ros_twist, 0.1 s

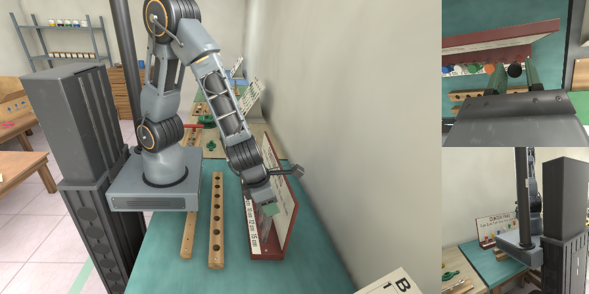R 387 -178 965, 45 1 -90, 3 -100 0, 35. Base. Camera 231 -596 1388, 3 87 -50, 100 -2 2

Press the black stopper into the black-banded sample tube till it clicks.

twist: {linear: {x: -0.004, y: -0.002, z: 0.080}, angular: {x: -0.01, y: 0.04, z: 0.00}}
gripper: {position: 0.035}
cmd_vel: {linear: {x: 0.000, y: 0.000}, angular: {z: 0.00}}
